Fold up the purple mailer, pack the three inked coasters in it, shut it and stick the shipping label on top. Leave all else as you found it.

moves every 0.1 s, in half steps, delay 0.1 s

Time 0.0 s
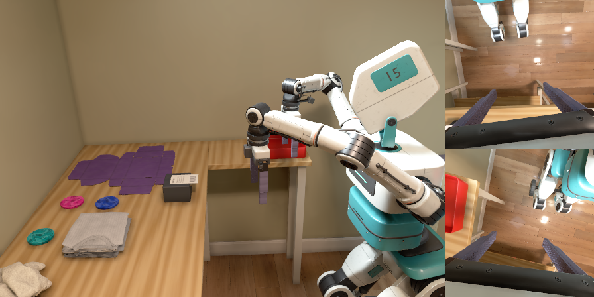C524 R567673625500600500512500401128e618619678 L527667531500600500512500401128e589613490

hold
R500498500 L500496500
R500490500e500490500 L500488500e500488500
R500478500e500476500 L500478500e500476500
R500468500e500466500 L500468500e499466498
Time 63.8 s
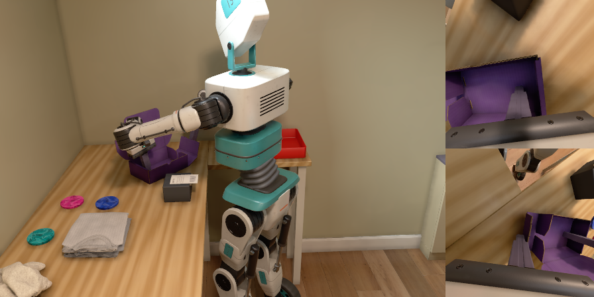C524 R455702709473592472437461433000e548657727 L409716663511599513431517429000e412635582

R477466480523500479540
R474472474521500479540
R465482466520502482540
R456498457516500485523e415476466
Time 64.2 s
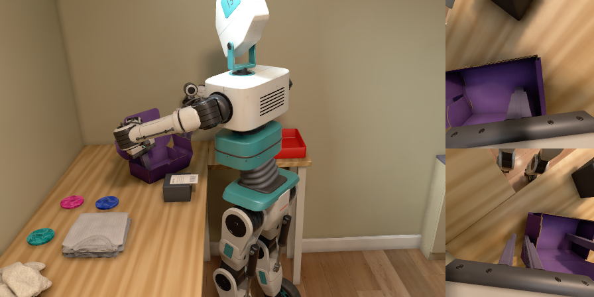C524 R450695704487598487432482429032e531651725 L409716663511599513431517429000e412635582

R457514459509500489500e434484467
R468528470
R480536481500500500500
R483538486
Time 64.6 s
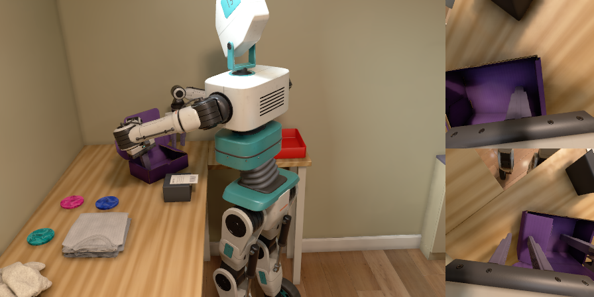C524 R441697696493599492432490428044e517647719 L409716663511598513431517430000e412635582

R483536484503500497500
R483536484507500494500
R489534491510500491495
R495530497511500488500
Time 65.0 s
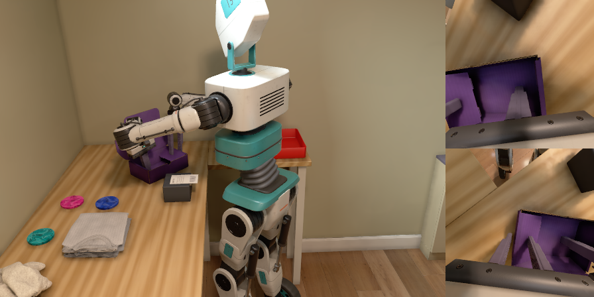C524 R438704692495600495431493427044e514649714 L409716663512598513431517429000e412635582

R498528501508500491491
R502528506
R504532507502500499495
R504530507
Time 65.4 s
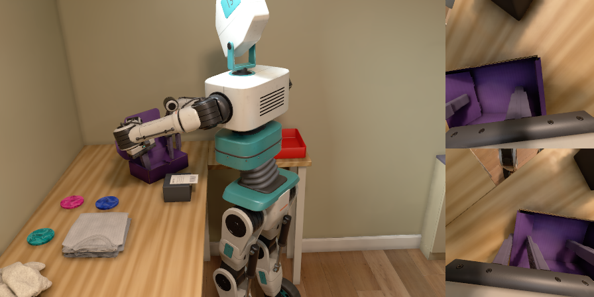C524 R438708692500600500431500427031e510649711 L409716663511598513431517430000e412635582

R504524507499502498490
R507514510499502498470
R507512510
R510510512501500498500
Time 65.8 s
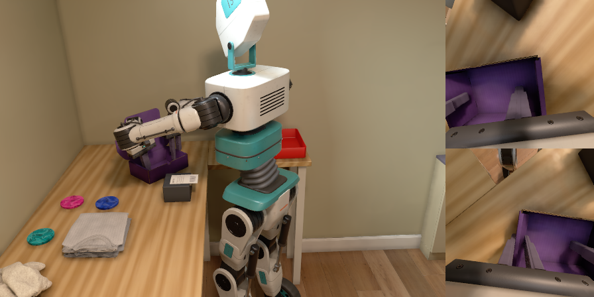C524 R439711693499600499431498428021e512650711 L409716663511599513431517430000e412635582

R510510514
hold
hold
hold
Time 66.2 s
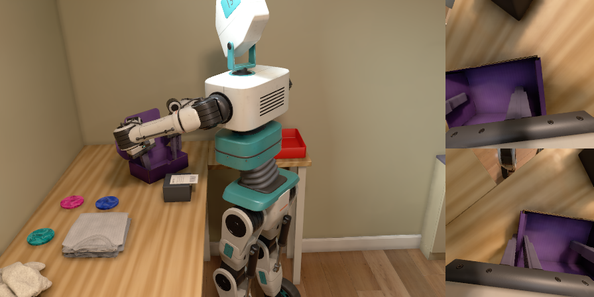C524 R439710693498600498431497428016e513651712 L409716663511598513431517430000e412635582

hold
hold
hold
R501512504502500499497 L503480497502500499500
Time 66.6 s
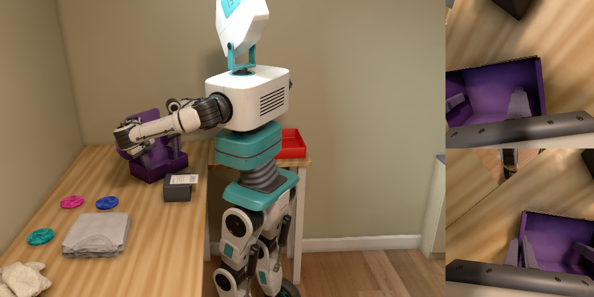C524 R440710694500600500431500428008e513651712 L409716663511598513431517430000e412635582

L507442494505500503500
R501512504500500500500 L507404496509500508500
L512392497512500511500
L528420502523502520500e490466445
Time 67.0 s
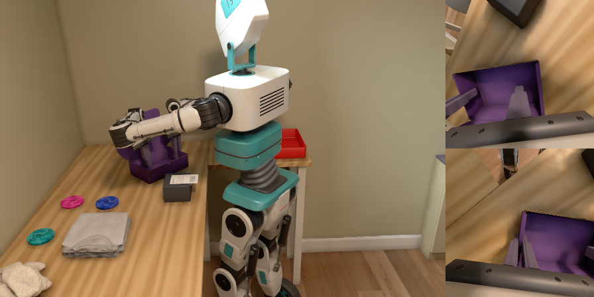C524 R440710694500600500431500428008e512651712 L411701662507598518430518430000e410630577

R501512504500500500505 L546456507534502532500
L557478508542502538500
L562484513547502538500
L569490523544502535500
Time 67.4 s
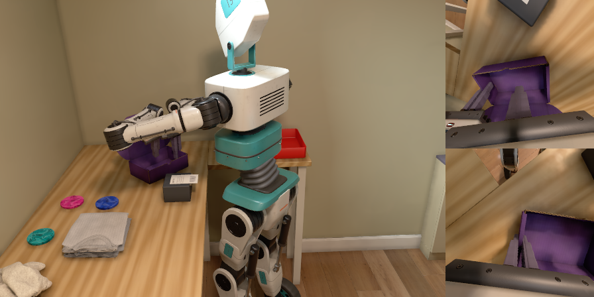C524 R440710694500600500431500428009e513651712 L421692663484589543425518436000e409627564

L574494539538502531500
L579502562527502521500
L582512580514500513500e526562609
L574514581509500508500e529546612
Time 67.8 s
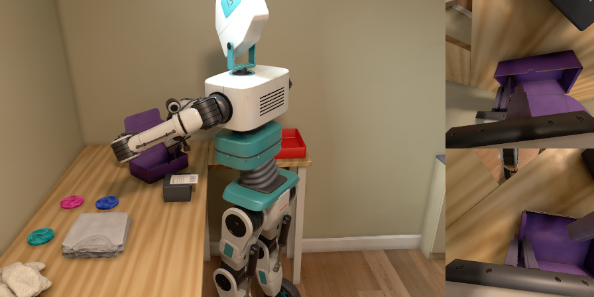C524 R440710694500600500431500428009e513651712 L438691673469571563421518441000e413640568

L561514566506500507500
L535524535
L512532513
R501518504 L499536502
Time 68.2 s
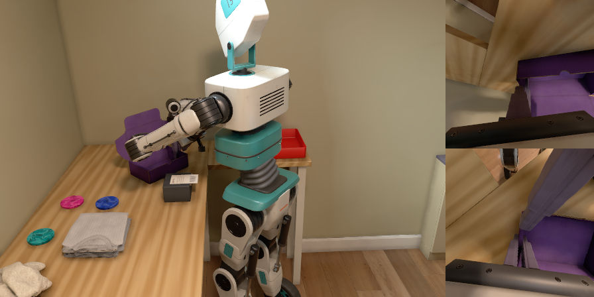C524 R440710694500600500431500428009e513651712 L449695685466567565421516441000e420649587

R501524504 L498538501
R501530502500500500505 L498548499
R501534504 L496556493e504510493
R501536504499500498500 L497558488
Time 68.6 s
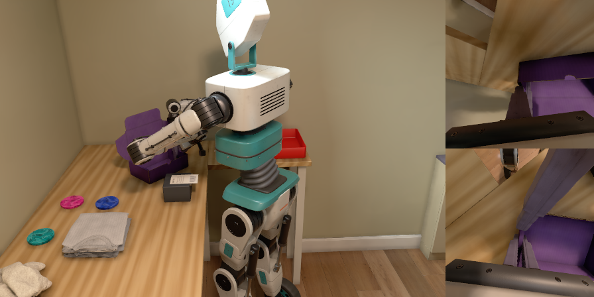C524 R440711694499600500431500428009e512651712 L450698686465564569420518443000e421652586

R501532504499500498515
R503520503 L494556487
R497482503
R497480503
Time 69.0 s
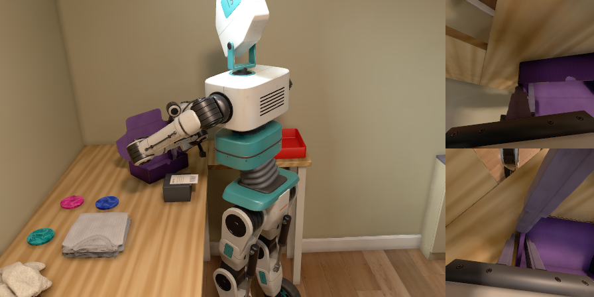C524 R440714694500600500431500428024e513652711 L450698686465562570420518443000e421652586

R497494503 L494554487
L494542487
L494524487
L495498489
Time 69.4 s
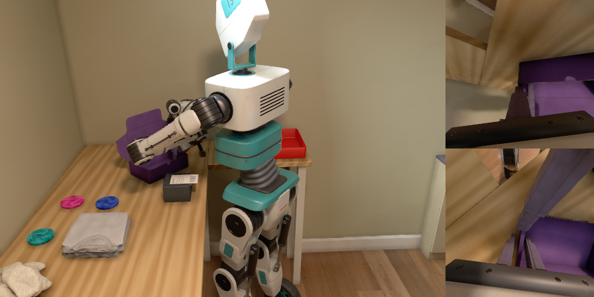C524 R440712694500600500431500428024e513651712 L450698686465563569420518443000e421652586

L495474489
L496470495
L499484498e493484504
hold
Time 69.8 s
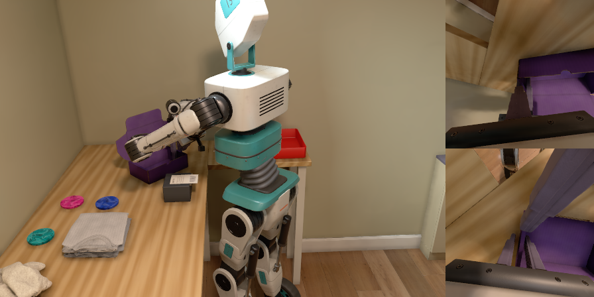C524 R440712694500600500431500428024e513651712 L449693685466567566420517442000e420649587

hold
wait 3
R502502499
hold
hold
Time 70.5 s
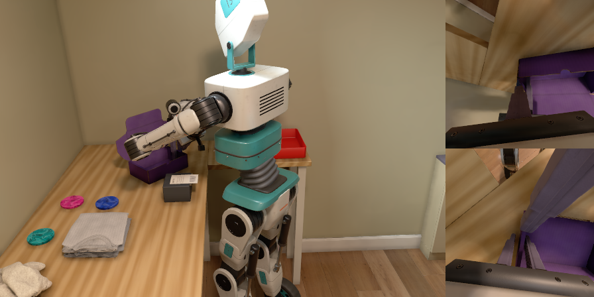C524 R440712694500600500431500428024e513651712 L449693685466567566420517442000e419648587

hold
R496466499 L477494480497498497540
R493430498 L451488454492494494540
R495416497 L428482432487492491540e466454427
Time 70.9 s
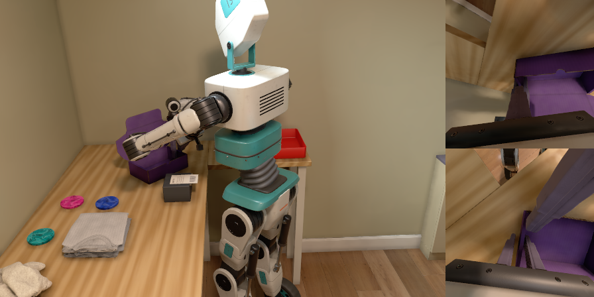C524 R440707695500600500431500428024e512650712 L446692682466569564422517440000e418647585

R500422500500494500510e487454520 L416480420485490490540e466444414
R503424503500478500500e490436530 L411478416482488489540e474444405
R504426507499460498500e493426533 L410482412482488489540e486444404
R504432507499446498500e496428528 L410490412483488490540e495448406
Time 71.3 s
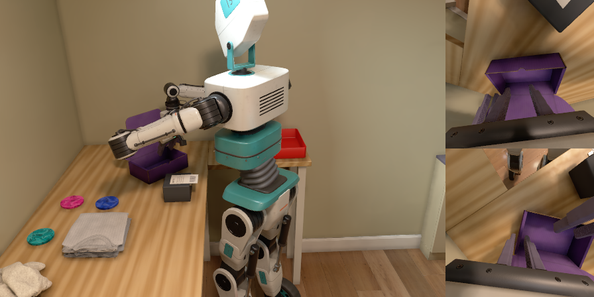C524 R440689695499600500440500420024e510640717 L427688664468579552428515433061e412637567

R505436509499438498500e499428525 L410496412483488490540e505454411
R507438508499436498500e501440518 L410500412482488489538e511460418
R505440511500436500500e503442516 L409502410482488489500e515462425
R503442512500436500500e504442513 L415508408482488489500
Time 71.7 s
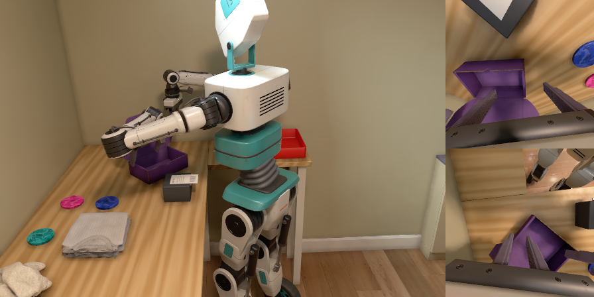C524 R441675697500600500482500402034e509625722 L407687645471587539435512425128e413626547

R498444513500438500500e500450506 L421516407482488489500
R484458523499438498500 L428532402483488490500
R469474536499438498500 L435544398483486490500
R460482541500436500500 L439550397482486489500
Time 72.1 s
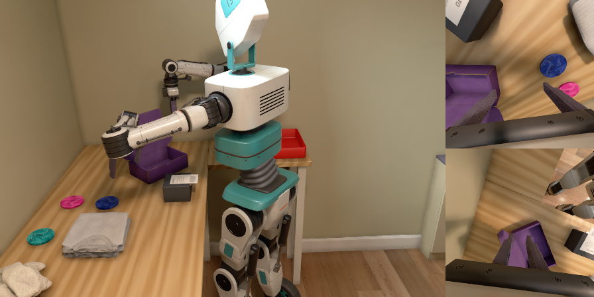C524 R439664701500600500529500404034e509614724 L391692623475594525443507418128e417620534

R458482541500438500500 L442548400482488489500
R463484538500446500500 L451538417485490492500
R473490529501456502500 L465528437490494495500
R484494517501474502500 L479516464493496498500
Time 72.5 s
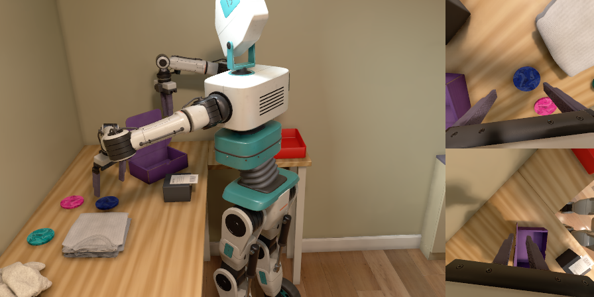C524 R431661709501600499567499425034e504610719 L379701604481597513450502413128e420620528

L492506486
hold
hold
hold
hold
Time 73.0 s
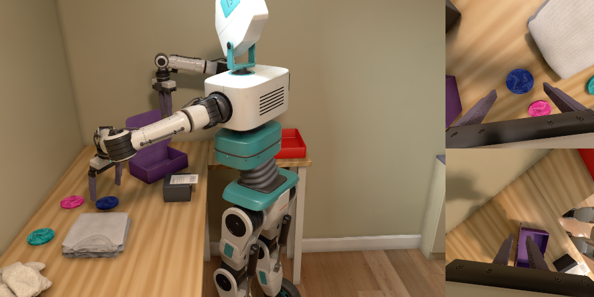C524 R429660711500600500572500431034e502609717 L377702600482598510451500413128e421620527

hold
L499500502
hold
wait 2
L496540501
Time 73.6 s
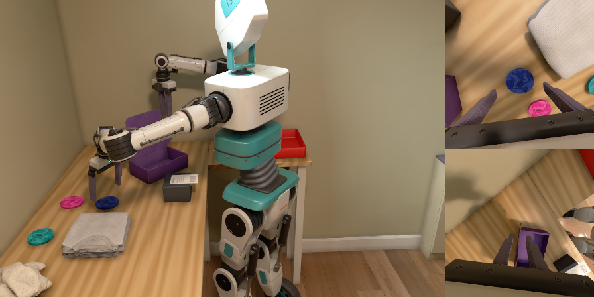C524 R429660711500600500572500431034e502609717 L377702601482598510451500413128e421620528

L494576502
L496568499
L498538501
L498516501
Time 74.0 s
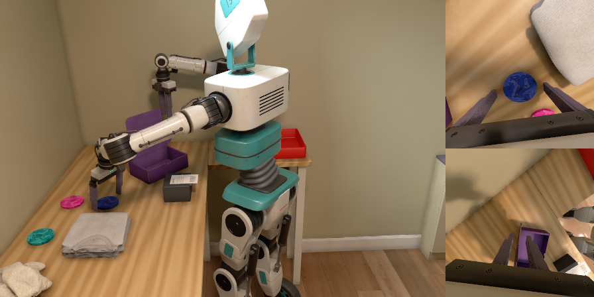C524 R429660711500600500572500431034e502609717 L376715601482598510451500413128e420624530

L498506501
L500502500
hold
L500500500500500500460
L500500500500500500460
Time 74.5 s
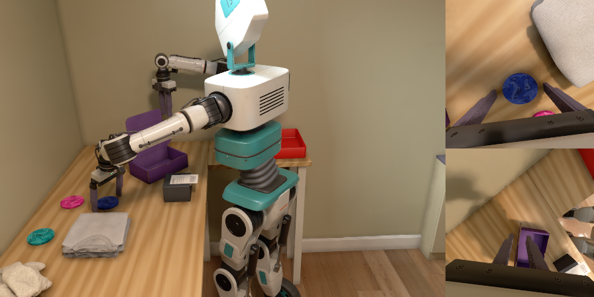C524 R429660711500600500572500430034e502609717 L376716601481598510451500413128e419625531

L500500500500500500460
hold
L500500500500500500460
hold
hold
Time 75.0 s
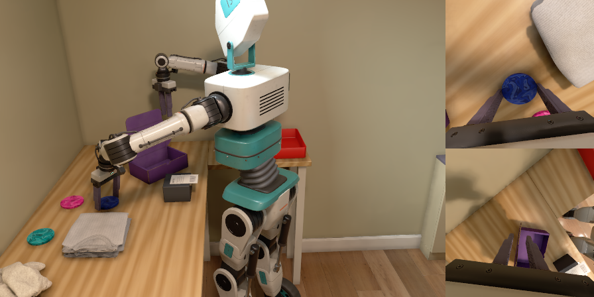C524 R429660711500600500572500431034e502609717 L376716601481598510451500413093e419625531

hold
hold
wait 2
L500492500
L500480500
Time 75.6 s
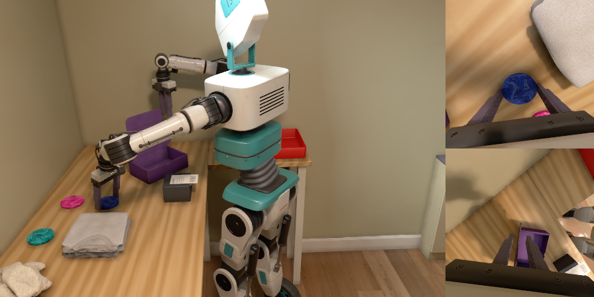C524 R429660711500600500572500431034e502609717 L376716601482598510451500413092e419625531

L502450499
L505420496
L507412494
L507420496
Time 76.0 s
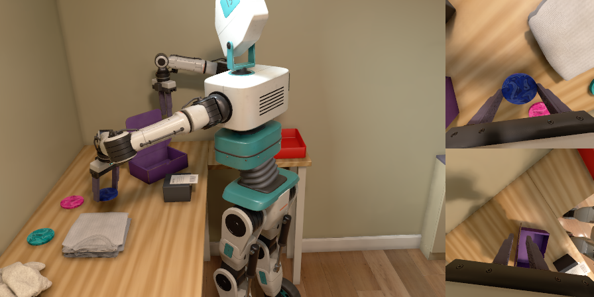C524 R429660711500600500572500431034e502609717 L376703601481598510451500413092e420622528

L506450498
L502478499
hold
hold
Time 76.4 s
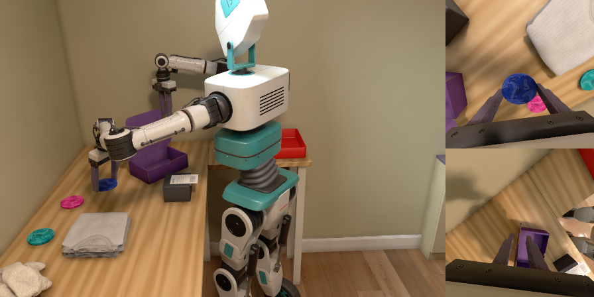C524 R429660711500600500572500431034e502609717 L377694600481598510451500413092e422619526

hold
hold
L514488527e488494516
L531478557
R501500502 L545472583
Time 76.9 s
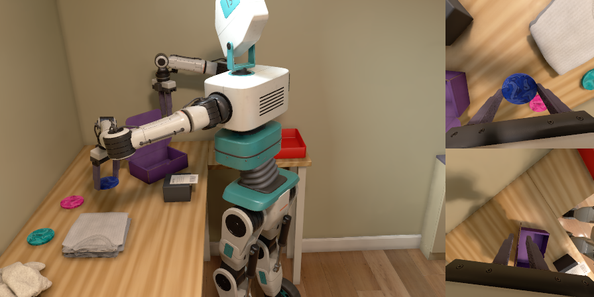C524 R429660711500600500572500431034e502609717 L379693604481598510451500413092e421618527

L554474599
L561484607
L563496609
L564500611e472514604
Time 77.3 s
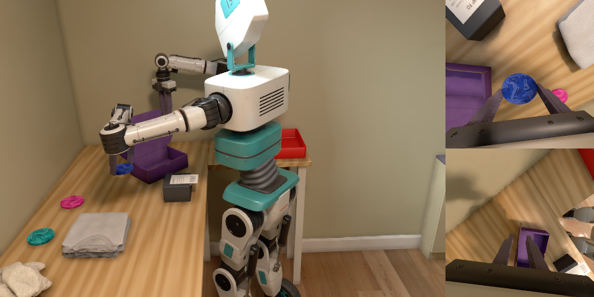C524 R429660711500600500572500431034e502609717 L392689626481598510451499413092e413620542

L562500611e479510606
L563502609e488514608
L563504609e497514609
L561506609e506512613
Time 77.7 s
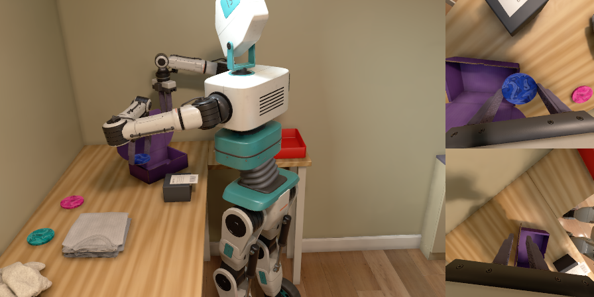C524 R429660711500600500572500431034e502609717 L406689650481598510451499413092e409624566

L559508608e516512610
L551510587e518506591
L538508564
L519504536
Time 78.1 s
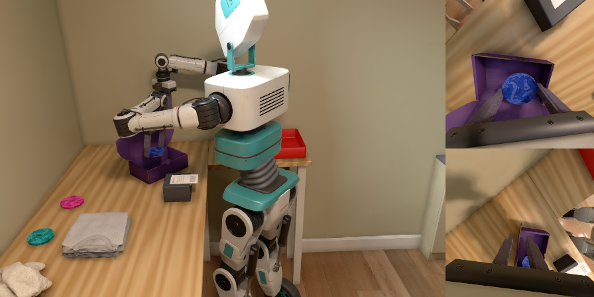C524 R429661711500600500572500430034e502609717 L417691671481598509451499413092e411626590

L508502514
hold
L500500500
hold
hold
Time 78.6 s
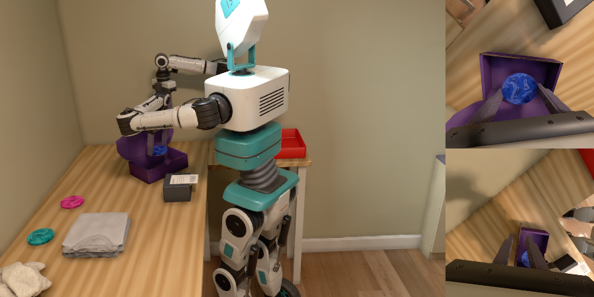C524 R429660711500600500572500431034e502609717 L419692674481598510451500413092e413626595

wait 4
L499538498
L499576498
L499592498
L500584500
